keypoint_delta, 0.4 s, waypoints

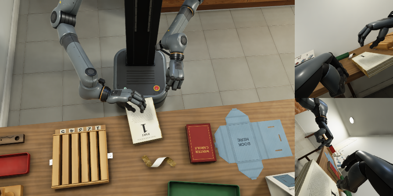R 12 1010 415, 62 68 -38, 76 -64 10, 37, tips 17 20 124, 26 73 125, 6 73 125, -15 73 121. L 151 1054 527, -20 84 -51, -18 48 86, 0, tips 24 -44 80, 23 -47 124, 6 -44 75, -13 -40 67. Base. Camera 1975, 5 91 41, 100 -5 0

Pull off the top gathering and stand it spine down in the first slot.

R478517530467508488478527500t500499500i500500500m500500500r500500500 L470506457502499498502498498t500501500i500502499m500500500r500500500 B500500500
